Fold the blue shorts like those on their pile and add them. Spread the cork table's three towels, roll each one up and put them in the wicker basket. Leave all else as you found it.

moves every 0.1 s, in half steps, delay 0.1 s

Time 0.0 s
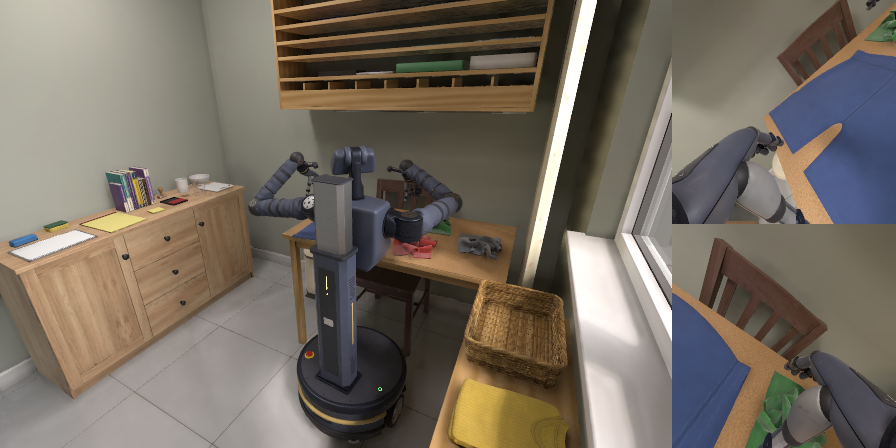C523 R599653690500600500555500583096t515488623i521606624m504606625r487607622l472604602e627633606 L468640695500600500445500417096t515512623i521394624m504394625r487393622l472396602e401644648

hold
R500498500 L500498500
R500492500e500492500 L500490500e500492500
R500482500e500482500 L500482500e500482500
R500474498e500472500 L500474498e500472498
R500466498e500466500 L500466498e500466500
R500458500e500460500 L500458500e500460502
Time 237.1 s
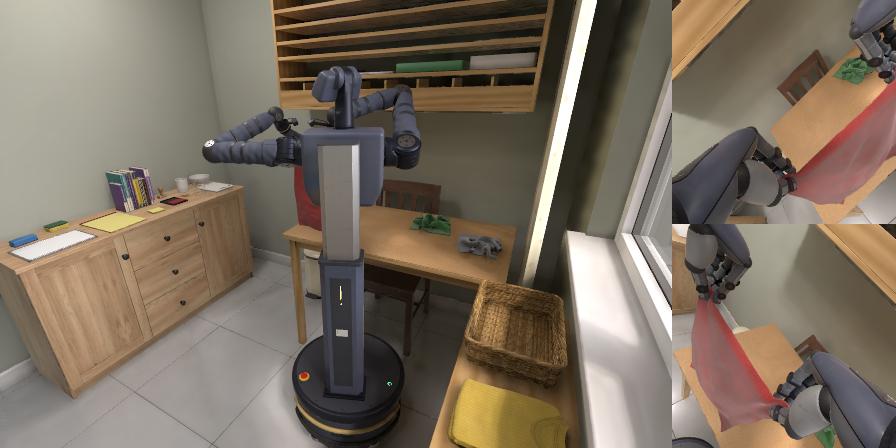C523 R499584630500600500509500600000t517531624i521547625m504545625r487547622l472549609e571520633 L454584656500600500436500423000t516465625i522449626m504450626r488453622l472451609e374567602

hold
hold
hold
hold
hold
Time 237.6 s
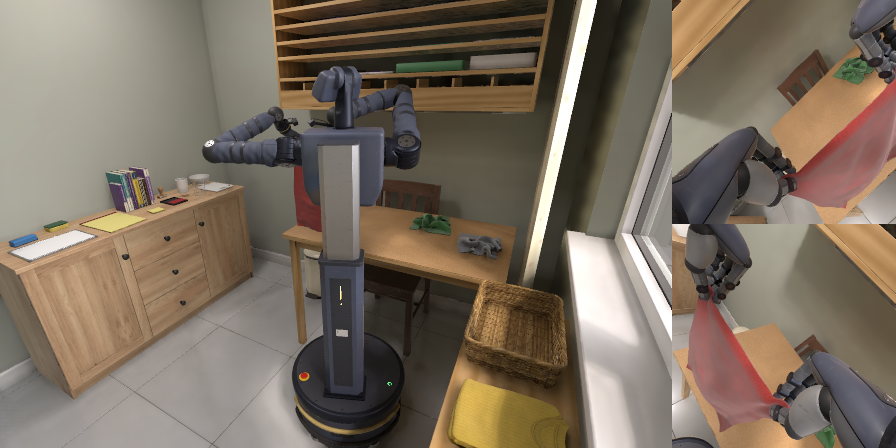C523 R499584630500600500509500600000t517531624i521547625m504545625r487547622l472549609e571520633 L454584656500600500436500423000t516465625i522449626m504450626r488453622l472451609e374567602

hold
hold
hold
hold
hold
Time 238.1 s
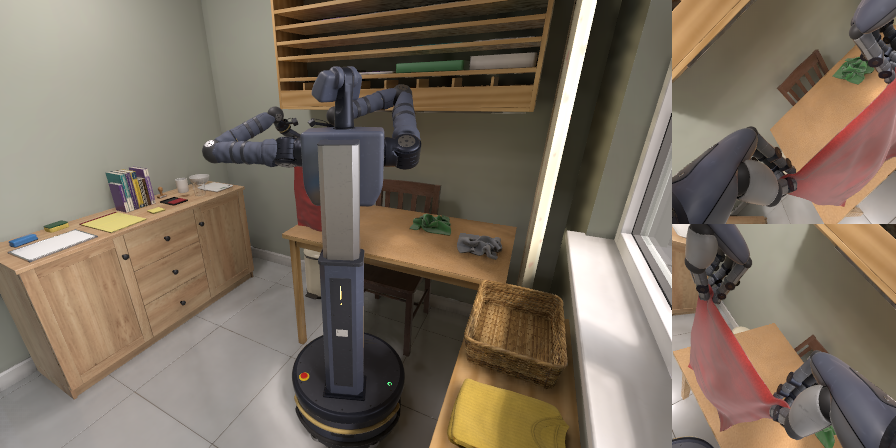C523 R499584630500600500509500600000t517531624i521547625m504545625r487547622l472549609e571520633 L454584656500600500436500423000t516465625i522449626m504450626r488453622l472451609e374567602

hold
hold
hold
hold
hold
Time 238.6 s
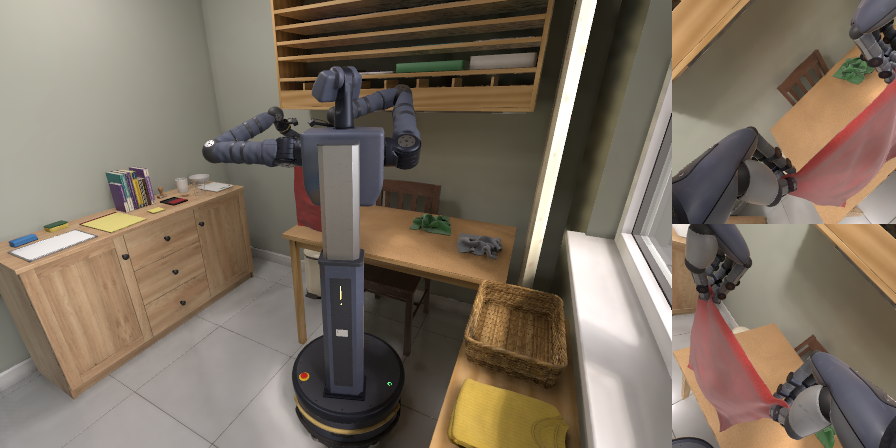C523 R499584630500600500509500600000t517531624i521547625m504545625r487547622l472549609e571520633 L454584656500600500436500423000t516465625i522449626m504450626r488453622l472451609e374567602

hold
hold
hold
hold
hold
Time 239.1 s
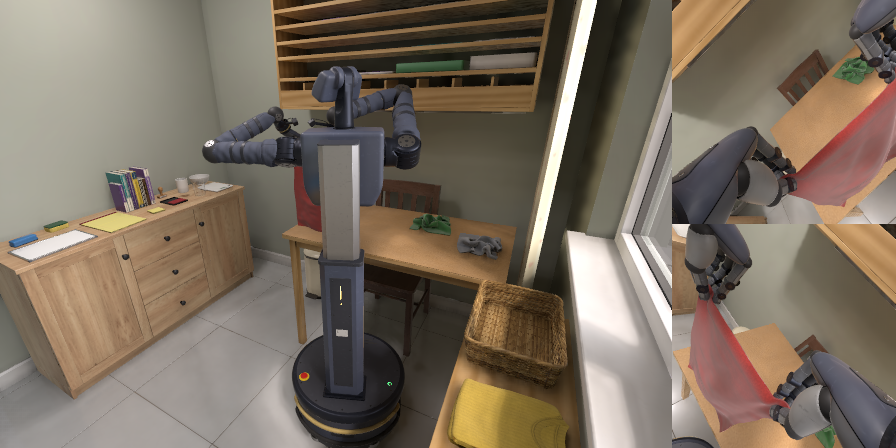C523 R499584630500600500509500600000t517531624i521547625m504545625r487547622l472549609e571520633 L454584656500600500436500423000t516465625i522449626m504450626r488453622l472451609e374567602

hold
hold
hold
hold
hold
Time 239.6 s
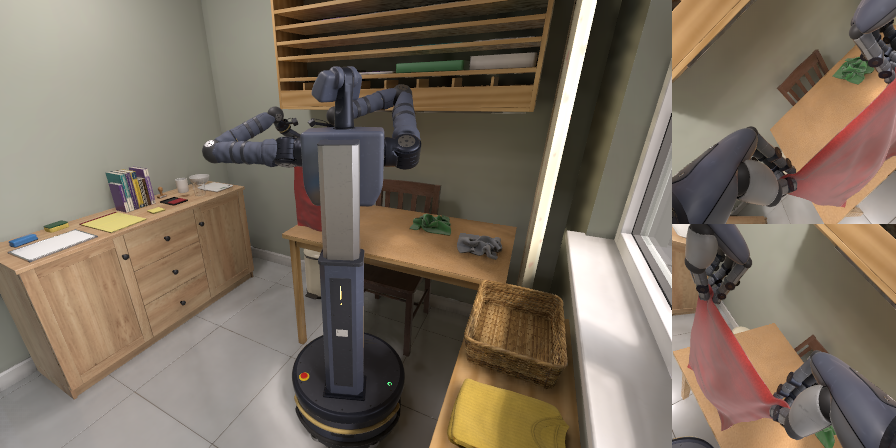C523 R499584630500600500509500600000t517531624i521547625m504545625r487547622l472549609e571520633 L454584656500600500436500423000t516465625i522449626m504450626r488453622l472451609e374567602

hold
hold
hold
hold
hold
hold
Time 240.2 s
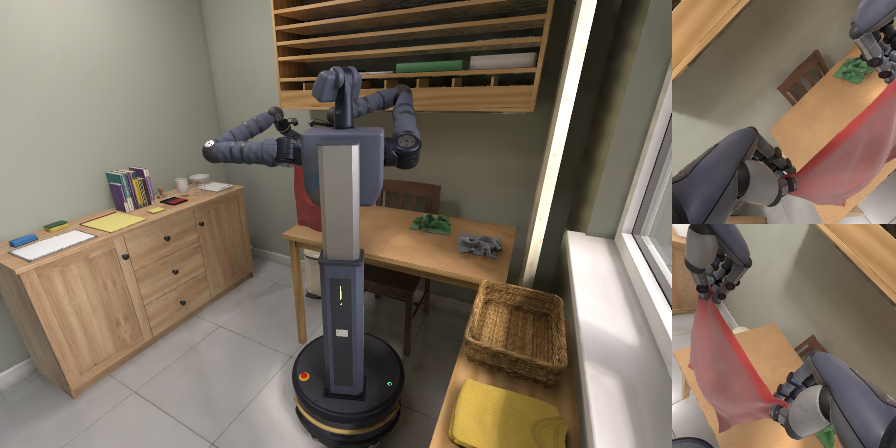C523 R499584630500600500509500600000t517531624i521547625m504545625r487547622l472549609e571520633 L454584656500600500436500423000t516465625i522449626m504450626r488453622l472451609e374567602

hold
hold
hold
hold
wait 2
R500512496 L498510496
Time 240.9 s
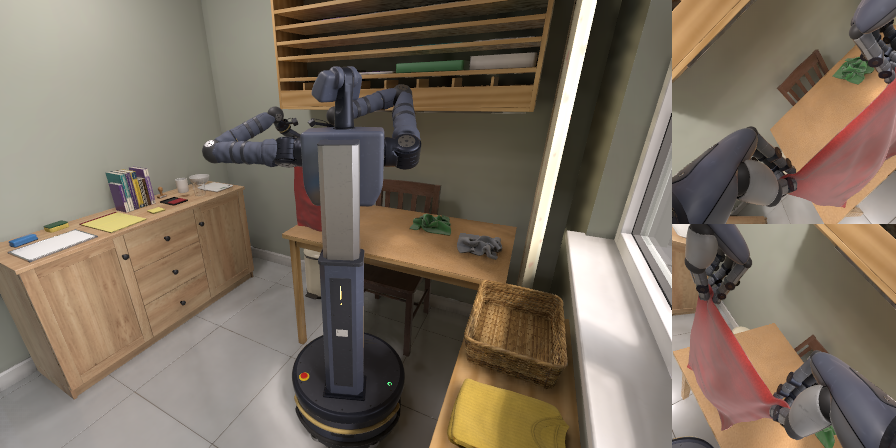C523 R499584630500600500509500600000t517531624i521547625m504545625r487547622l472549609e571520633 L454584656500600500436500423000t516465625i522449626m504450626r488453622l472451609e374567602

R498522492 L496522492
R496526490 L496528490
R494526490 L494526490
R496522492 L494526492
R498518494 L496524492
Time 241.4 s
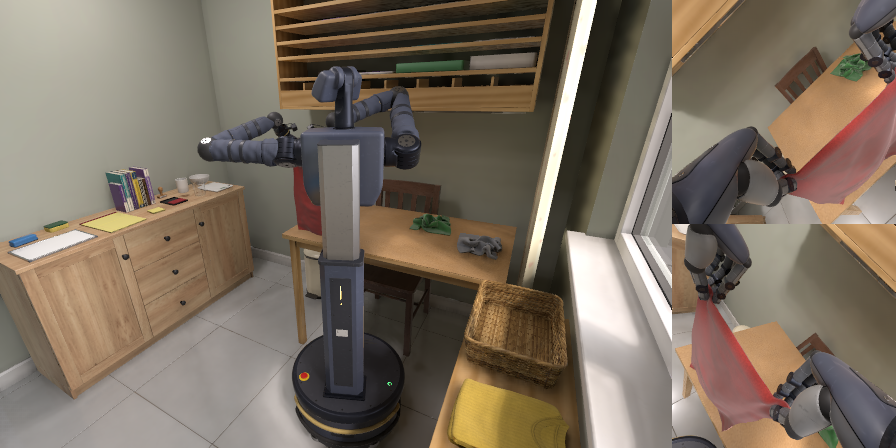C523 R498590629500600500509500600000t517531624i521547625m504545625r487547622l472549609e568522634 L453590654500600500436500423000t516465625i522449626m504450626r488453622l472451609e372563596

R500510496 L498514496
hold
hold
L500500500
hold
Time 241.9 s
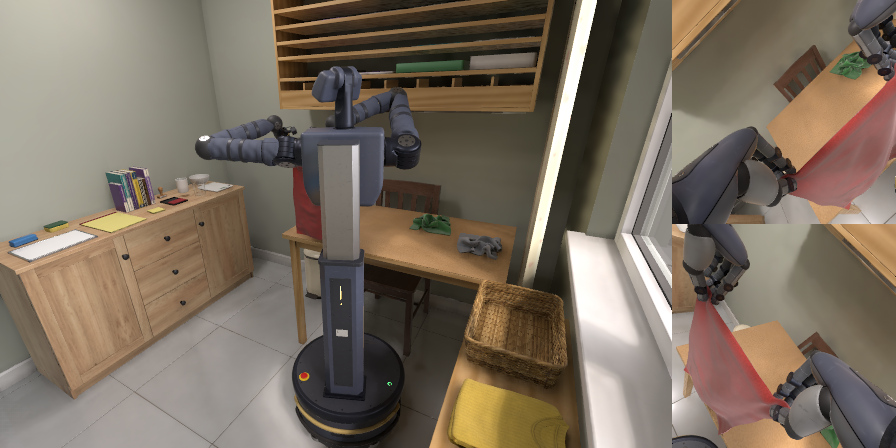C523 R498592628500600500509500600000t517531624i521547625m504545625r487547622l472549609e567523635 L453593654500600500436500423000t516465625i522449626m504450626r488453622l472451609e372561592

hold
hold
hold
hold
hold
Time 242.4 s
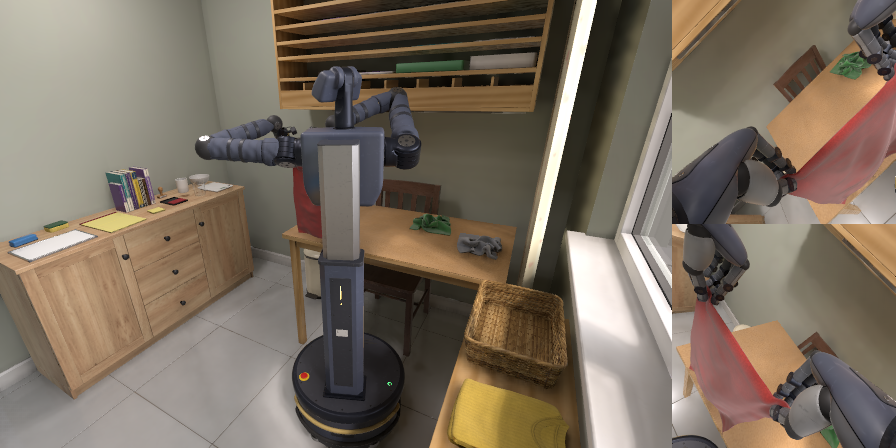C523 R498592628500600500509500600000t517531624i521547625m504545625r487547622l472549609e567523635 L453593654500600500436500423000t516465625i522449626m504450626r488453622l472451609e372561592

hold
hold
hold
hold
hold
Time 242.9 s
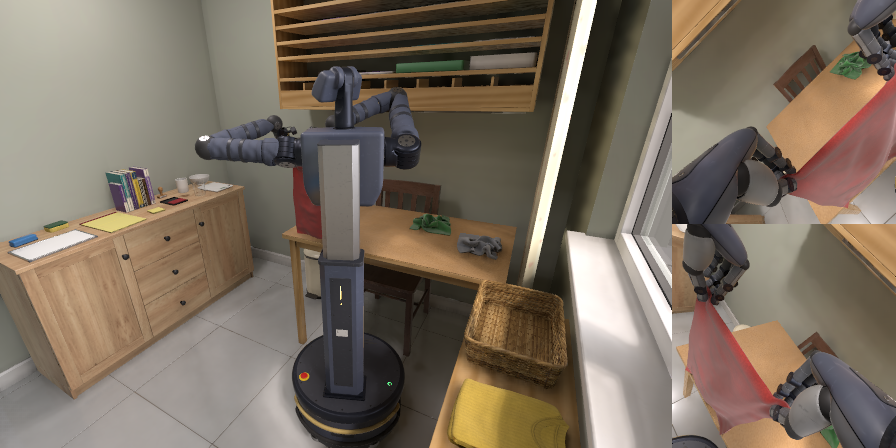C523 R498592628500600500509500600000t517531624i521547625m504545625r487547622l472549609e567523635 L453593654500600500436500423000t516465625i522449626m504450626r488453622l472451609e372561592

hold
hold
hold
hold
hold
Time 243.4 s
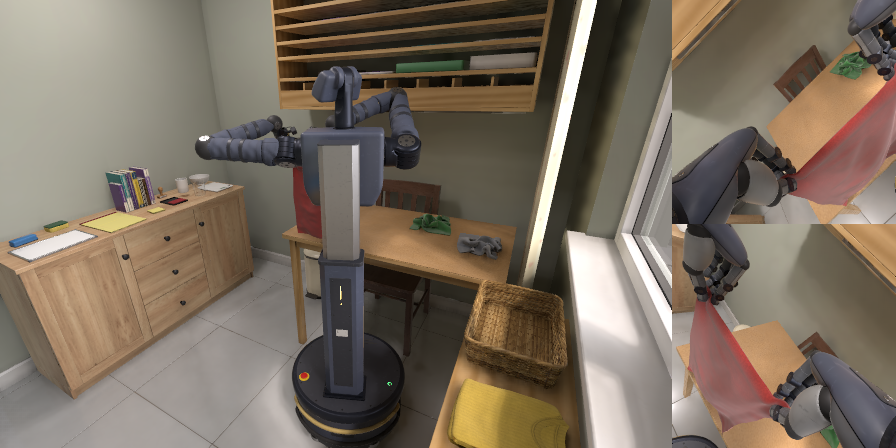C523 R498592628500600500509500600000t517531624i521547625m504545625r487547622l472549609e567523635 L453593654500600500436500423000t516465625i522449626m504450626r488453622l472451609e372561592

hold
hold
hold
hold
hold
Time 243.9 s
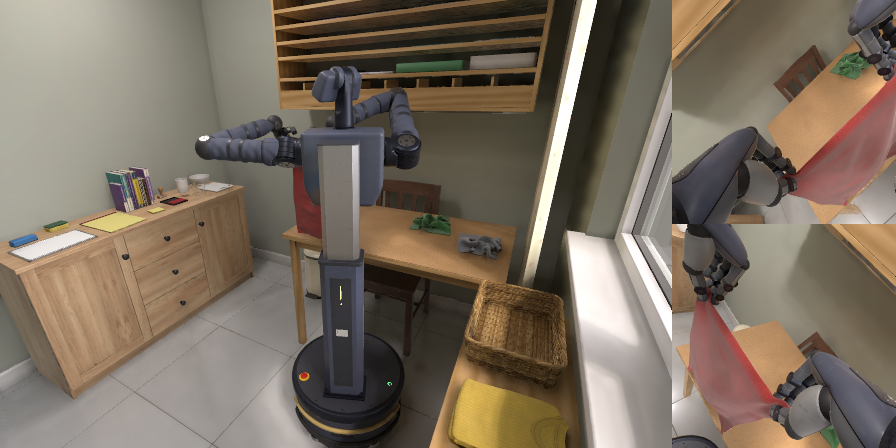C523 R498592628500600500509500600000t517531624i521547625m504545625r487547622l472549609e567523635 L453593654500600500436500423000t516465625i522449626m504450626r488453622l472451609e372561592

hold
hold
hold
R511520515500502500500 L511514517502500498500
R520538531 L520530535
R524546539500502500500 L524540543
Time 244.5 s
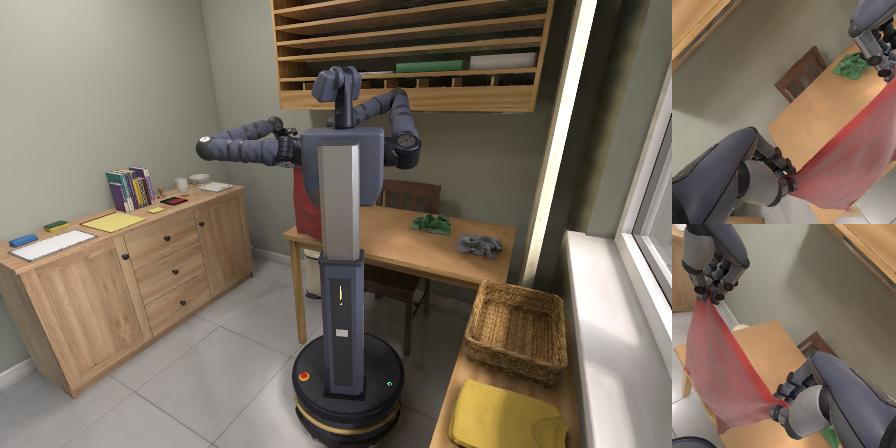C523 R499595630500600500510500600000t517531624i521547625m504545625r487547622l472549609e567523636 L454595656501600501436501423000t516465625i522449626m504450626r488453622l472451609e372562593

R524544539500504500500 L522542541
R524542535502504500500 L522542535
R522540533502504500500 L520540533
R520540533 L520540533
R522542535500504500500e520520507 L520542535
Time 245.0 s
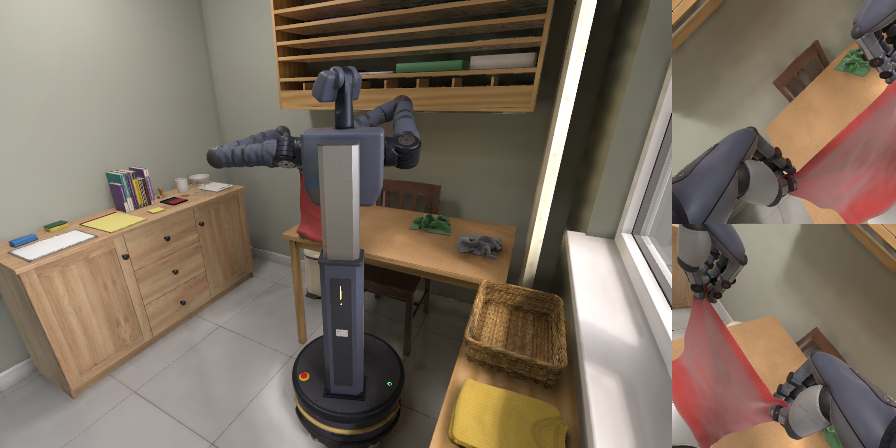C523 R505606640500600500513500599000t517531624i521547625m504545625r487547622l472549609e573531639 L460606666501600500436501423000t516465625i522449626m504450626r488453622l472451609e376573607

R522542537 L522542537502498500500
R522542535502504500500 L522540535
R522542535502504500500 L520542535
R522542535500504500500 L520542535
R522542535500504500500 L522540535
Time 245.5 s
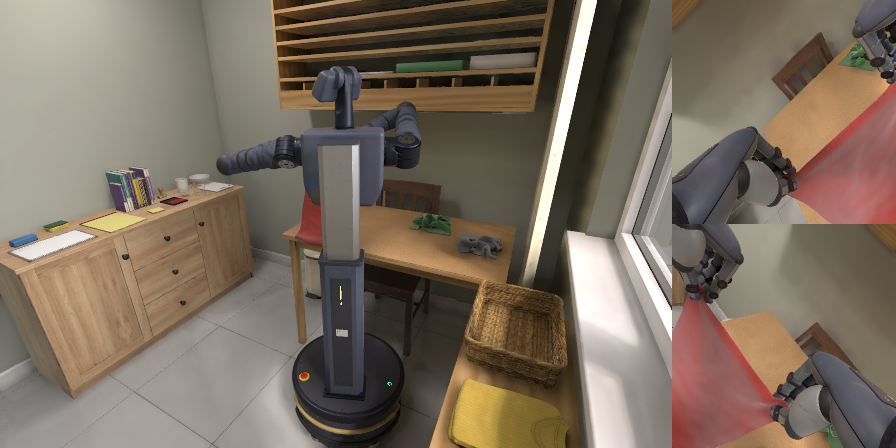C523 R511618650500600501516499599000t516531624i521547625m504545625r487547622l472549609e579538641 L466618676501600501437501423000t516465625i522449626m504450626r488453622l472451609e381584616

R522542535 L522540535
R522542535502504500500e512520503 L520542535
R520542535 L520542535502498500500
R520540533500504502500 L520540533
R522540533e522542503 L520540533
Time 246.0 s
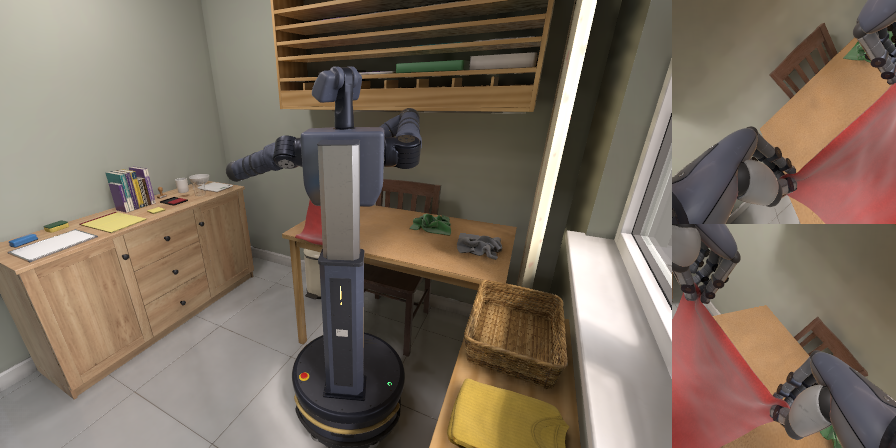C523 R516630660500600501519499598000t516531624i521547625m504545625r487547622l472549609e583545642 L471630686501600501437501422000t516465625i522449626m504450626r488453622l472451609e388593623

R522540535502504500500e526554505 L522540535
R522542535e522552503 L522542535
R522542535502504500500e524558499 L522542537
R520542535500504500500e524554499 L520542535e527520519
R520540535500504500500 L520540535502498500500
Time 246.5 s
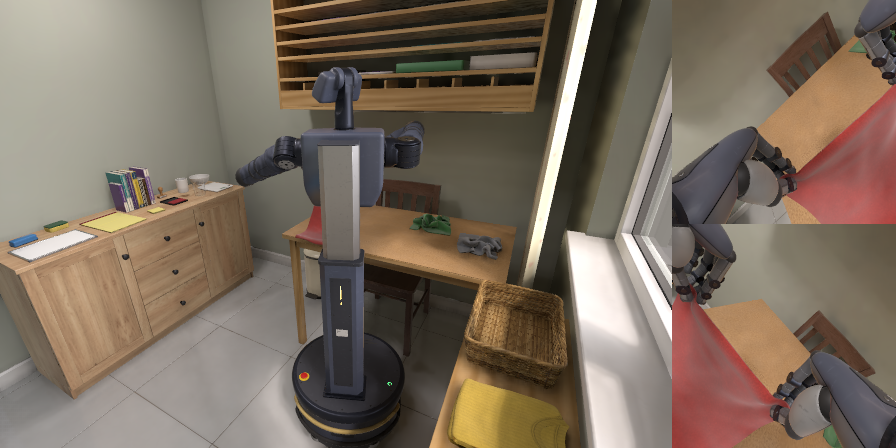C523 R522641669500600501523499597000t516531624i521547625m504545625r487547622l472549609e589558643 L477641695501600501437501422000t516465625i522449626m504450626r488453622l472451609e396601628

R520540535 L520538535
R522544533502504500500 L522544533
R522542535 L520540535
R520542535500504500500 L520540535
R520542535e498518500 L520540535
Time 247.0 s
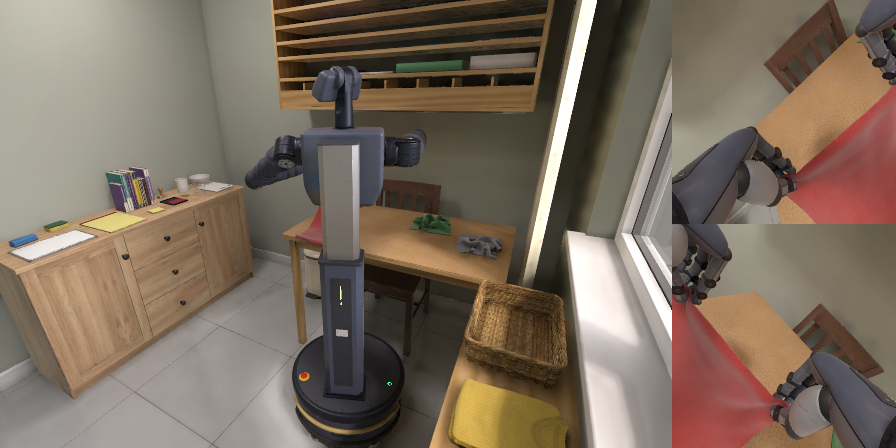C523 R528653679501600501526498597000t516531624i521547625m504545625r487547622l472549609e592567642 L483652705501600501438502422000t516465625i522449626m504450626r488453622l472451609e405606633

R522542535502504500500 L522540535502498498500
R520540535 L520542535
R520540533500504500500 L520542535
R522540535 L522540535
R522542535502504500500 L522540535
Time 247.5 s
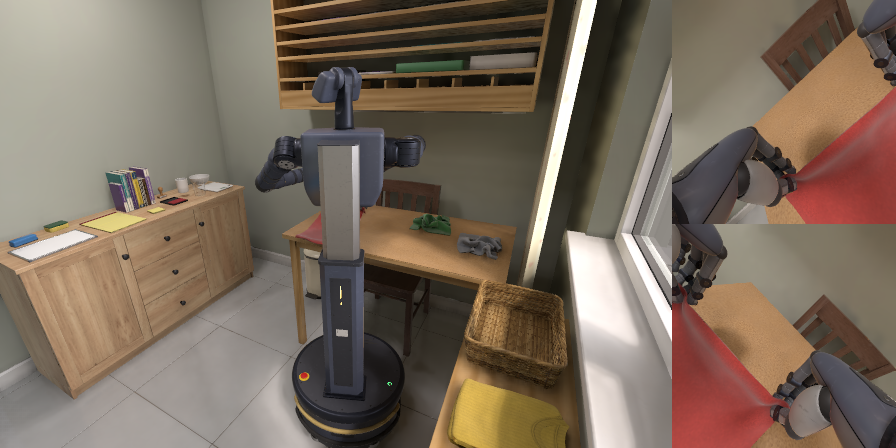C523 R533664688501600501529499596000t516531624i521547625m504545625r487547622l472549609e592574642 L488664715502600502438503421000t516465625i522449626m504450626r488453622l472451609e415611638

R522542535e492524498 L520542535
R520542533500504500500 L520542535502498500500
R520540535e496536494 L520540535
R520542535502504500500e497552490 L520542535
R522540535e496546490 L522540535
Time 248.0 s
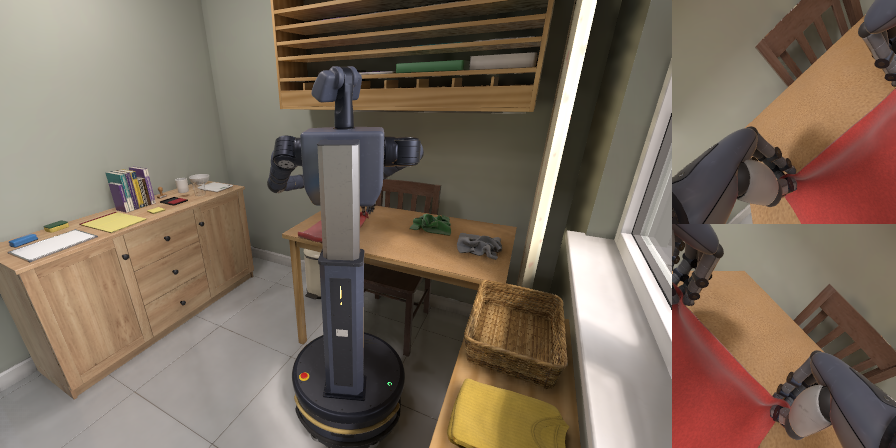C523 R539676698501600501532498595000t516531624i521547625m504545625r487547622l472549609e590582642 L494675725502600502439503421000t516465625i522449626m504450626r488453622l472451609e429613642

R522542535502504500500e493546488 L522540535
R518538533e491544488 L520538531502498500500
R511524517 L511524519
R504506506
hold
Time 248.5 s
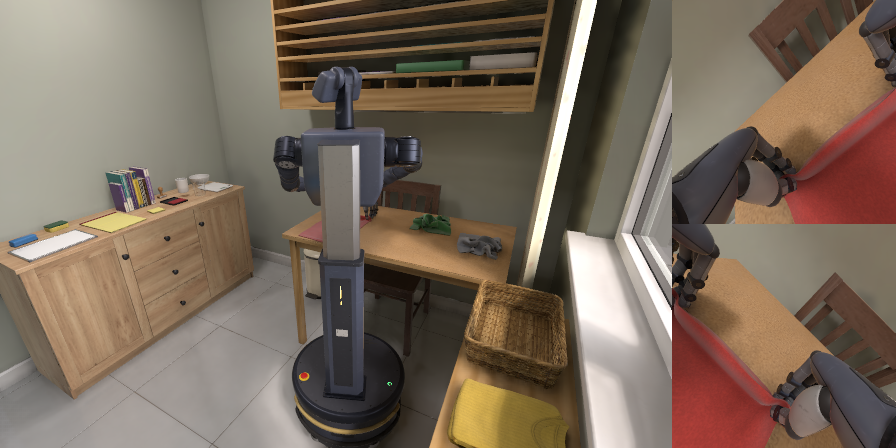C523 R543685706501600502534498594000t516531624i521547625m503545625r487547622l472549609e588593639 L499684732502600502440503420000t516465625i522449626m504450626r488453622l472451609e444614646

hold
hold
hold
L502500502
R500500502 L500500502
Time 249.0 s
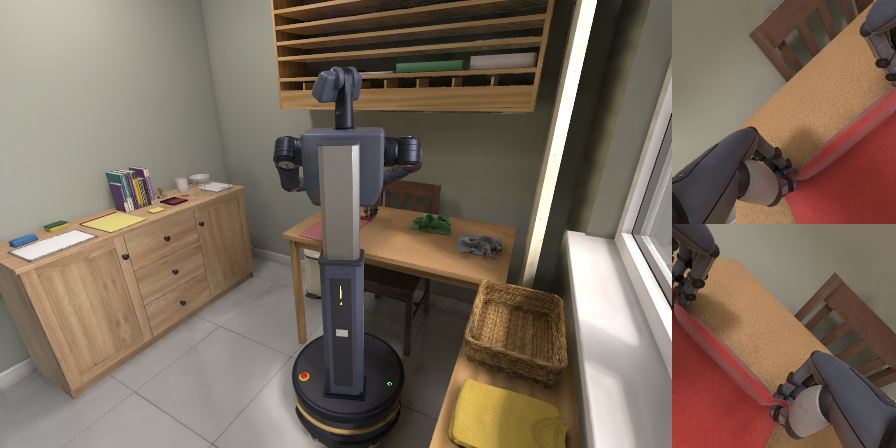C523 R543685706501600503534497594000t516531624i521547625m503545625r487547622l472549609e588593639 L498684732502600503440503420000t516465625i522449626m504450626r488453622l472451609e444614646

hold
hold
hold
R498494498510502497500 L500494500508500494500
R498488498520502493500 L500488498517500487500
R498484494526500491500 L498486494523500483500
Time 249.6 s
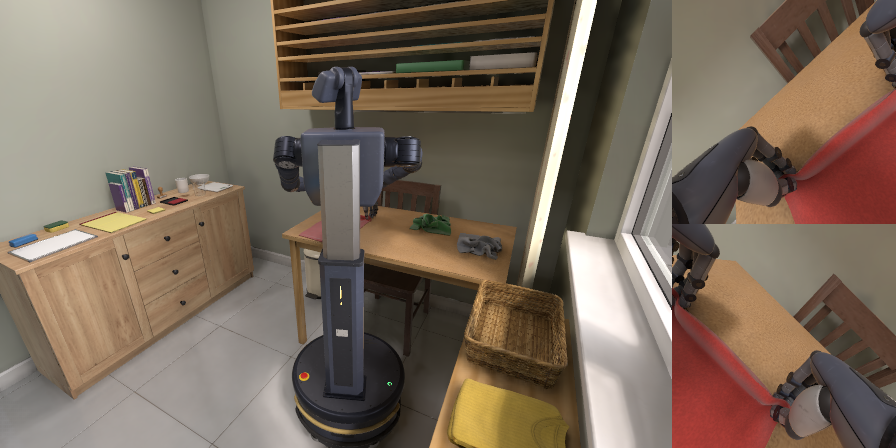C523 R543684706502600505534494594000t516531624i521547625m503545625r487547622l472549609e588593639 L499684733504600505440506420000t516465625i522449626m504450626r488453622l472451609e443614646

R498484494529500488500 L496484492525500481500
R498488494531500488500e501528488 L496486494525500481500
R498490496531500488500e497534486 L498488496525500479500
R500494496529500488500e497536484 L500492496525500479500
R498498496530500490500e493540482 L500498496525500481500e474496493
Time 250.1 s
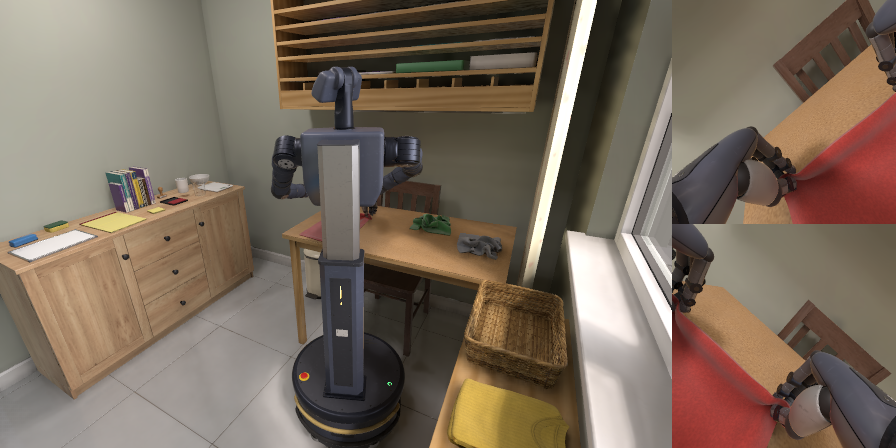C523 R543680706512594532532466588000t516532624i521548625m503546625r487547622l472549609e588598637 L499680732521594527443534425000t516464625i523449626m504450626r488453622l472451609e432621638

R498502496530500490500 L500504496525500483500
R500506496528500491500 L494506498523500483500
R500512498524500491500 L494512498519500485500
R500516498518500493500e481534485 L496514500515500489500
R498518496510500497500e487532483 L502518496508500494500
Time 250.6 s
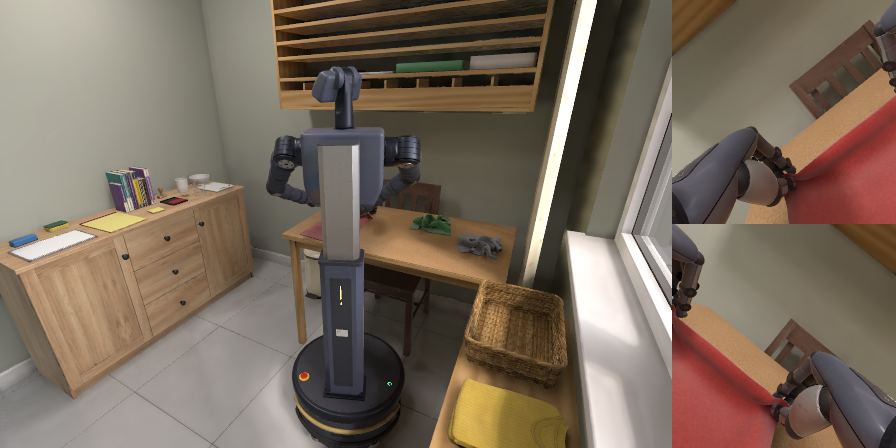C523 R543681706520582554528442577000t516532623i521548625m503546625r487547622l472549609e585607633 L498680732535581547451558435000t516464625i523448626m504450626r488453622l472451609e428616640

R500518494e493526484 L500516494
R498516496502500500500 L500514496
R498512498 L498514498
R498508498
L500504500
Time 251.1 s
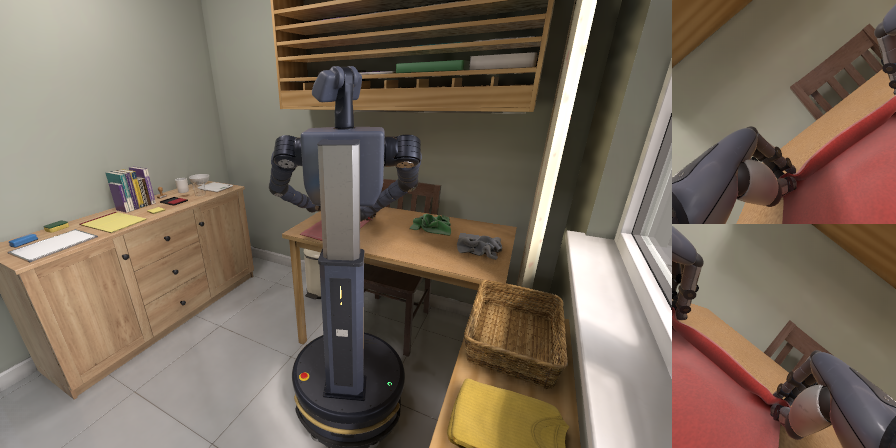C523 R543685705521579558527438574000t516532623i521548625m503546625r487547622l472549609e582613630 L498684731537579549453562437000t515464625i523448626m504450626r488453622l472451609e431617640

hold
hold
R500500502496500502500 L502498502498500502500
R500498506492500502500t502522492i499488495m501498498r499504501l499504501 L504496504494500504500t503473488i497513494m500504497r499495501l499496501
R502498508490500503500t500504498i500508500m500511500r499517502l497515502 L504496508492500504500t500496497i499495500m500489500r499487501l498484502
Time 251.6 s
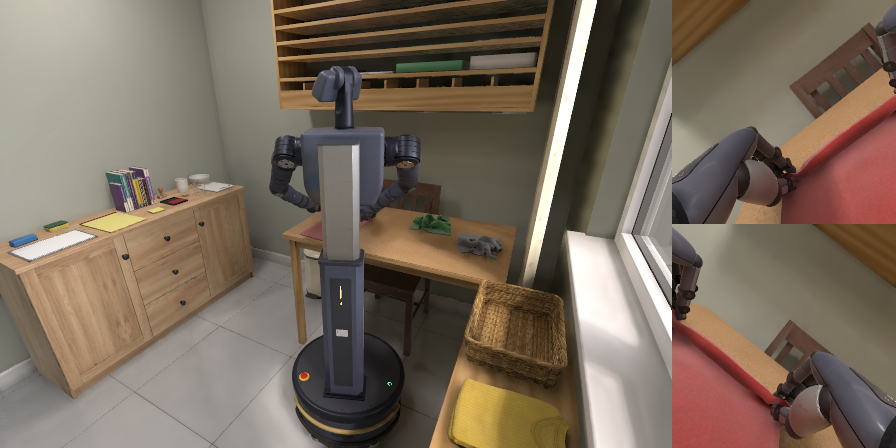C523 R543685705521579557527439574000t516532623i521549625m503546625r487547622l472549609e583613630 L498685731537579549452561437000t515464625i523448626m504449626r488453622l472451609e431617640

R502498508490500503500t499486501i499526501m500524501r499526502l499528501 L504496508492500504500t500518500i500480500m500479500r499473501l498474501
R504496510490500504500t498481501i498526501m501529500r501523499l501525499 L504494508492500506500t500523500i499477500m501475500r499473499l501476499
R504494510492500504500t499480501i498518499l502516498 L506494508492500506500t500523500i499482499m501483499r501482499
R504496506492500502500t499484500i499510499m501511499r501508498l502508498 L506496506492500506500t500514499i499489498m500490499r501491499l502491498
R502498506490500503500t499486500r500505499 L504498506492500506500t500510499i500495499m500497500
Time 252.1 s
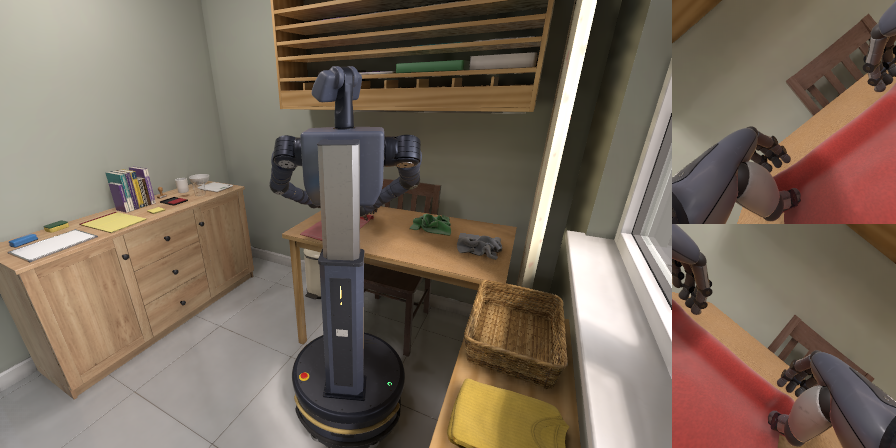C523 R543684707518584551529446579038t516522624i522574626m504576626r487574622l472578610e585610631 L499683733533584543449554433041t515480624i521426626m504424625r486423622l471423610e431615642

R502500508490500503500t499487500r500504500 L504498508492500504500t500509500
R502500508490500504500 L504498508494500504500
R504500506490500504500 L504498508494500506500
R504500506492500502500t500493501 L504498508492500506500
R502500508492500502500 L504498508492500506500t500502500
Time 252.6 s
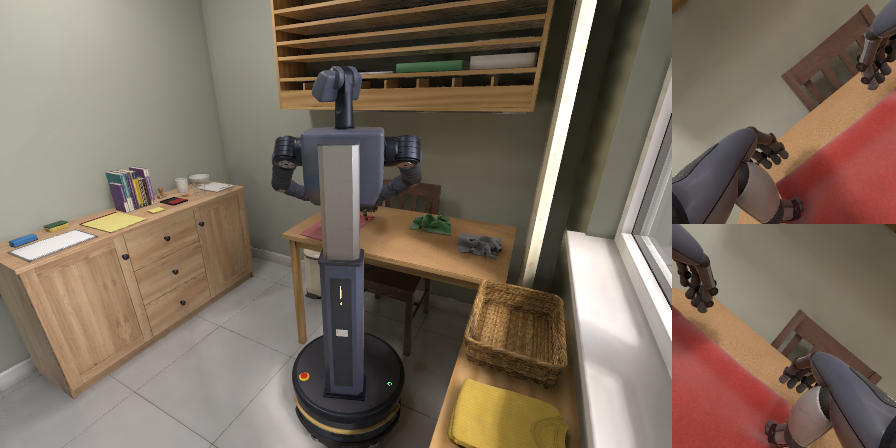C523 R544683709515589543531454583052t515512623i521579625m504579625r487580622l473582609e587608632 L501683735528588537447547429054t515489624i521421625m504421625r487420622l472418609e433613644

R503500510492500502500 L506498508492500504500t500500501
R504500508492500502500t500497500 L506498508492500504500t500498501
R504500508492500502500t500499500 L506498508492500506500t500497501
R504500510492500502500t500501500 L508500506492500506500t500496500
R504498510492500504500t499503501 L506498508494500504500e521462527
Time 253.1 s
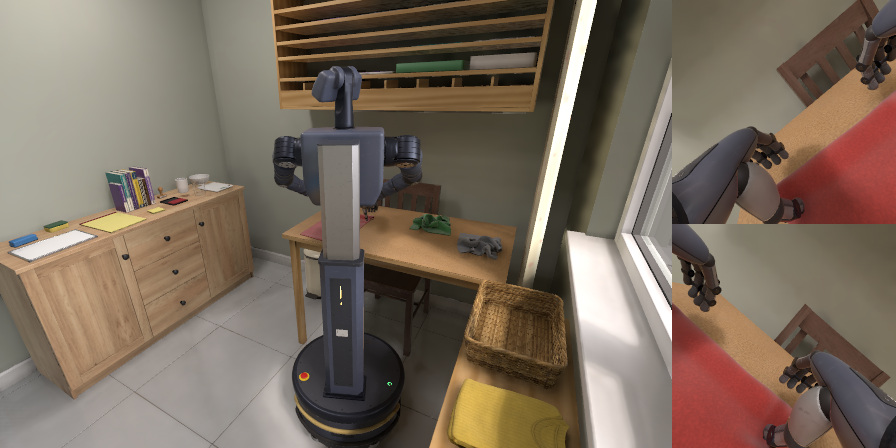C523 R545683711513592536532462587057t515508624i521579625m504579625r487580622l473582609e588606633 L502683736523592530444538426054t515489625i521421625m504421625r487420622l472418609e437608649

Rt500504501 L500498506
Rt500505500 L498496506500500502500
hold
Rt500503499
R500500500
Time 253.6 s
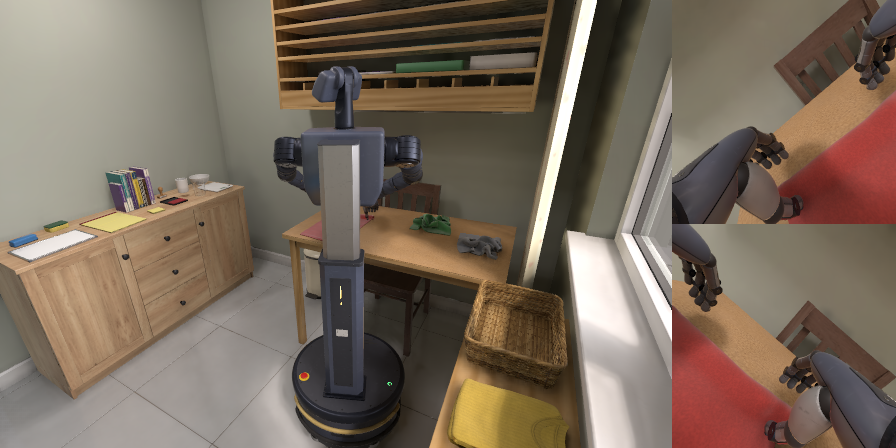C523 R545683712511594532533466588051t515513625i521579625m504579625r487580622l473582609e588605633 L503682738521594528443535425051t515486625i521421625m504421625r487420622l472418609e440603652

hold
R500504500 L500504498
R498508496e494498502 L498510496
R496510492 L499516488498500500500e500510494
R493504488 L499508484e479538475
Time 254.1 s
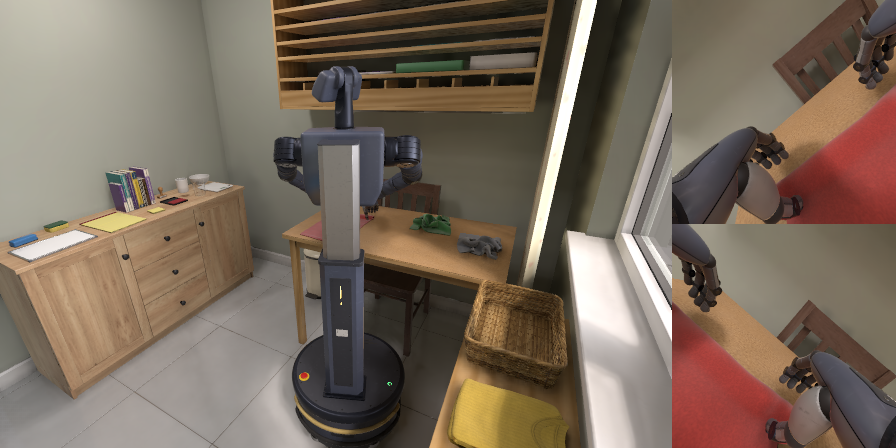C523 R545684712511594533532465588049t515515624i521579625m504579625r487580622l473582609e587605633 L502684737521594528443535425051t515486625i521421625m504421625r487420622l472418609e440603653

R491502482 L489504481e464552464
R489502481 L483500483e466546464
R489502481t501497501 L483500483e472534469
R489502481 L487502483t500503500e477526473
R489502483t501496501 L489502483t500503500
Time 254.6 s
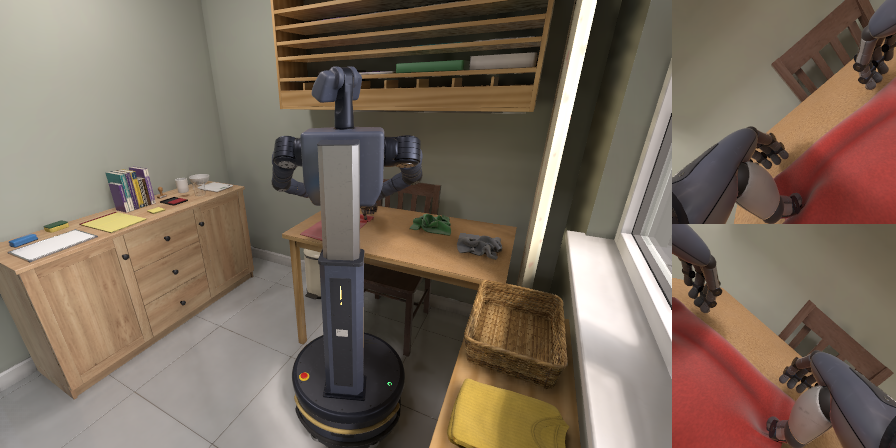C523 R542684707511594533532465588048t515517624i521579625m504579625r487580622l473582609e588606633 L500684732521594527443534425048t515484624i521421625m504421625r487420622l472418609e433613645

R489502481498500500500t501495500 L489502483t500504500
R489502481 L489500481
R489502481t500494500 L489500481t500504500
R491502484 L489502487t500504500
hold
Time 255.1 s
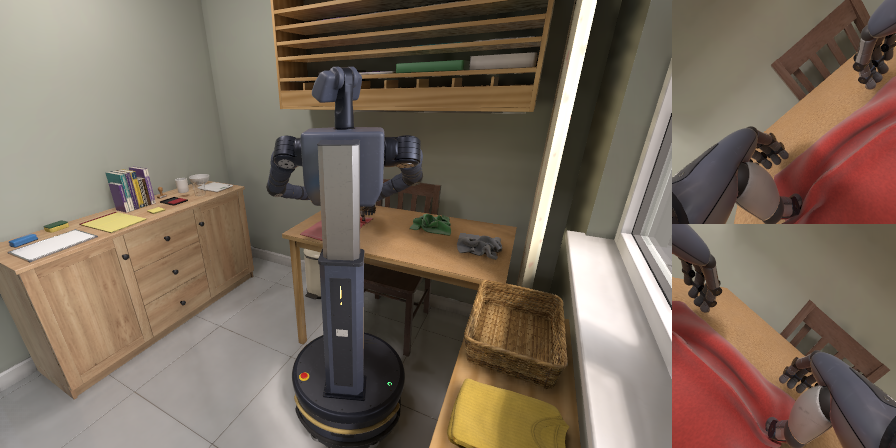C523 R540684702511594532532466588049t515516624i521579625m504579625r487580622l473582609e588606632 L497684728521594527443534425050t515485624i521421625m504421625r487420622l472418609e428617639

Rt500494500 L500502498
Lt500504501
Rt500494501
R500502502494500500500 L502500502496500504500
R502502508484500505500 L504500508487500511500
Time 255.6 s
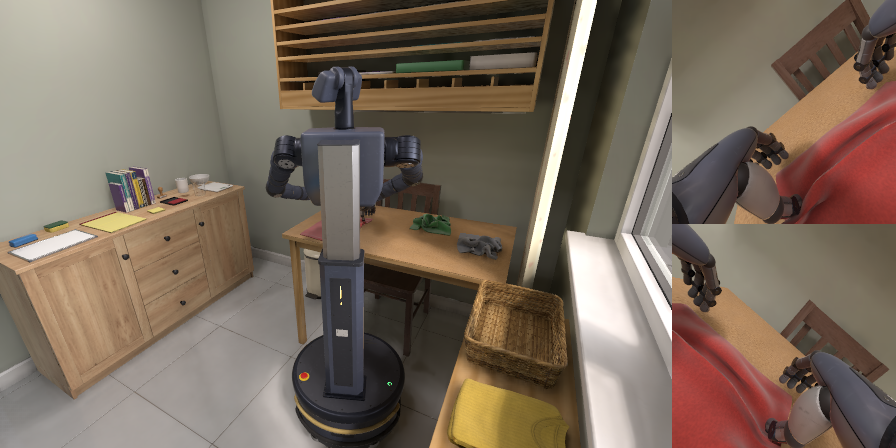C523 R539684702511594532533467588049t515515625i521579625m504579625r487580622l473582609e588607632 L497684727520594527443534425049t515485625i521421625m504421625r487420622l472418609e427618638

R508504506474500509500 L500504508479500515500
R514508493469500512500e520478505 L490506504475500519500
R513508487469500512500t499497499e518478505 L488508501473500521500t500502499
R508508494471500512500 L494506502475500519500
R504504502476500509500 L500504504481500515500
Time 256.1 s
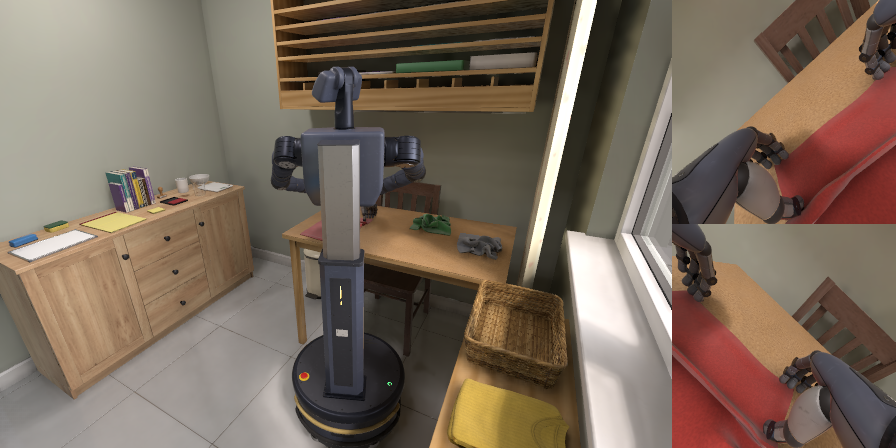C523 R541686700502600507534493594052t517512625i521579625m504579625r487580622l473582609e591602634 L495686728505600506440508420052t516488625i521421625m504421625r487420622l472418609e432611646

R502500504482500507500t497499500 L502502504485500511500t498500500
R500500504490500503500t499504500i500498500m500499500r500494500l500494500 L502500502490500508500t499499500r500503500l501503500
R500500502496498500500t500509500i500496500m500498500 Lt500493500i500503500m500502500r500506500l501506500
Rt501514499i500494500m500497500 Lt501490500i500505500m500503500
Rt501510499m500497500r500497500l500497500 Lr500504500l500504500
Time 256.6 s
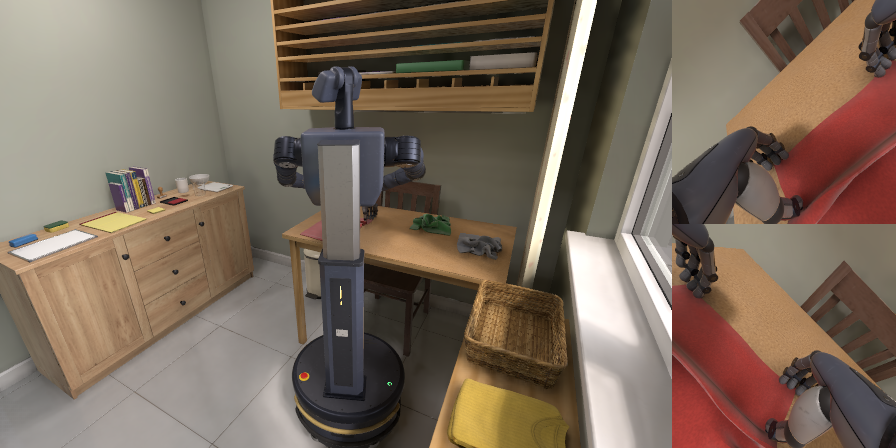C523 R542686700498600495534505594046t515517624i521577625m504578625r487575622l473577609e591601634 L495686728497600496440495420048t515485624i521422625m504422625r487424622l473422609e440608649

Rt500505500i500496500m500496500r500496500l500496500 Li500503500m500503500r500504500l500504500
Rt499491500i500506500m499503500r500506500l500505500 Lt499506500i500496500m500497500r500494500l500495500
Rt499491501r500507500 L500500500i500495500m500496500l500493500
R502500502t500485500i500516499m499514500r500514500l500515500 L502498504t499515500i500486500m500486500r500485500l500485500
R504500508t500481500i500524498m500523499r500518500l500514499 L504498508t500519500i500478499m499476499r500481500l500483497
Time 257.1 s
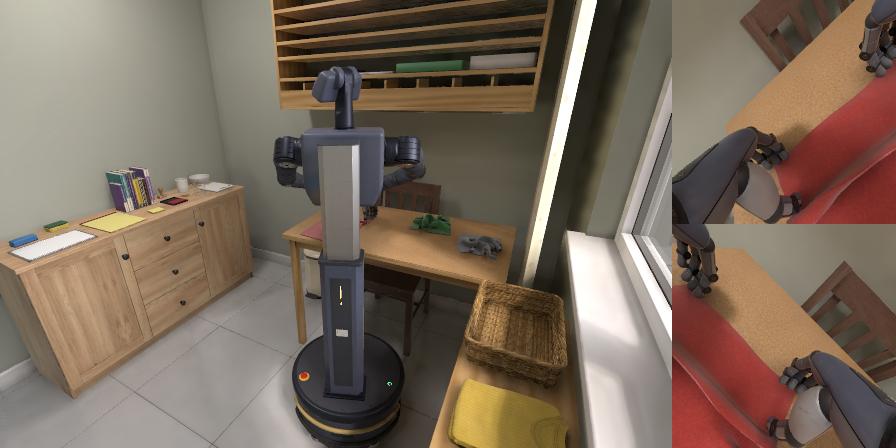C523 R541686700498600495534505594048t515516624i521579625m504579625r487579622l472580609e591601634 L495686728497600496440495420049t515485624i521421625m504421625r487421622l473419609e440608649

R509500512t500481500i500525498m500527499r500517500l501512497 L507500512t500518500i500481499m499474498r500484499l500486496
R508500510t500486500i500515499r500512499l500509496 L507500512i500490500m500483498r500490499l500493497
R506500510t500494500i500500501m500502500r500505499 L506498510i500499501m500499500
R504498510t500499500i500494502m500494501 L504498510m500506501
R504498508m500493501 L504500510m500507501
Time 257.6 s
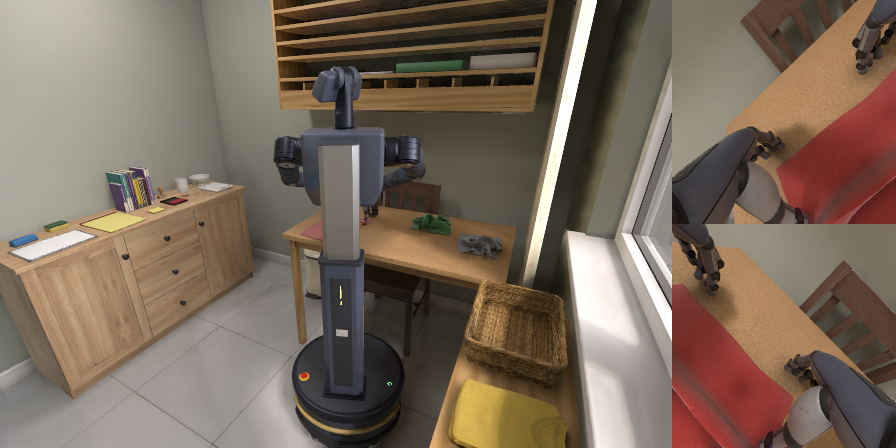C523 R543686703499600495534505594094t515495624i521602625m504604624r487599621l473595607e591601634 L496686731497600496440495420091t515505624i521401625m504396624r487402621l472403606e444608650

R506500508 L504500510
R508500510i500499500 L504500510
R506500510 L504500510
R506498508 L506498510
R506498508 L504498510
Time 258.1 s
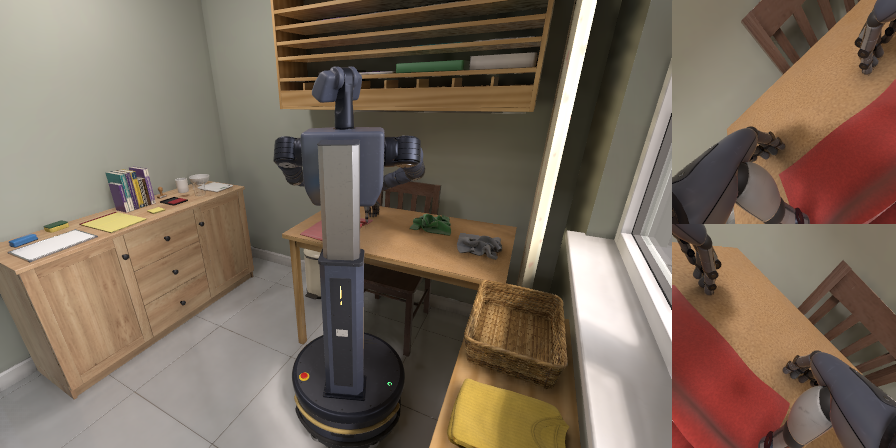C523 R545686705498600495534505594088t515495625i521598625m504599625r487599621l473595607e591601635 L497686733497600496440495420089t515505624i521401626m504401625r487401621l472402606e449607651

R506500510 L507498512
R506500510 L505500512
R504500506 L504500506
hold
hold
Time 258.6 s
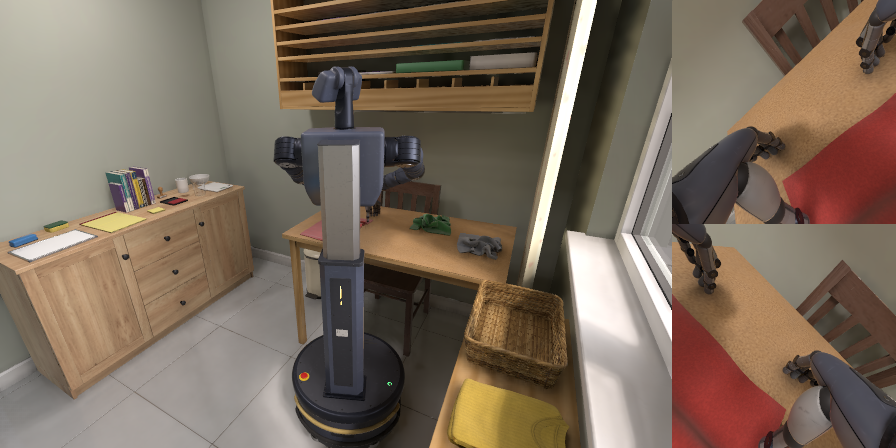C523 R547686708498600495534505594088t515495625i521598625m504599625r487599621l473595607e591601635 L499686736497600496440495420089t515505624i521401626m504401625r487401621l472402606e456606652

hold
hold
R494484494492500504500 L505484490492500504500
R485468489484500507500e504474510 L509468478486500509500
R479462477480502507500 L496464466485502513500
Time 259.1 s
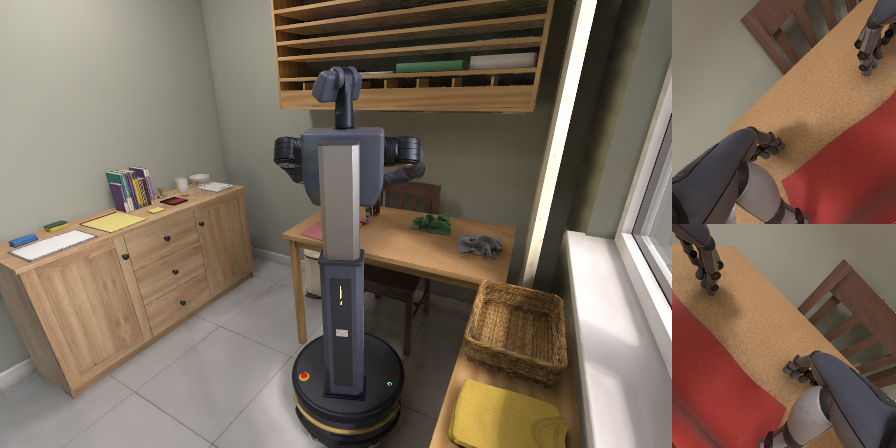C523 R546684707496600491534509594088t515495625i521598625m504599625r487599621l473595607e591600635 L499684734495600493440491420089t515505624i521402626m504401625r487401621l472402606e455605652

R474470461480500507500 L480472457483500513500
R474482455480500507500 L474484453483500513500
R476492459482500505500 L476494457485500511500
R485498475488500503500 L485498475490500506500e478490503
R496500490496500502500 L494500490
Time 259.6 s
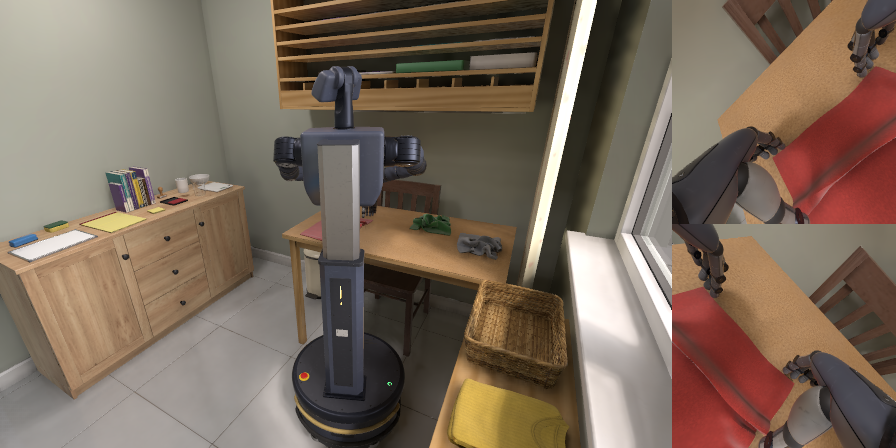C523 R539678696491596475533527591088t515495625i521598625m504599625r487599621l473595607e593596636 L494679723484597479442474423089t515505624i521402626m504401625r487401621l472402606e443602653

hold
hold
L502498500
R498500500
Re502500504 Le496506500
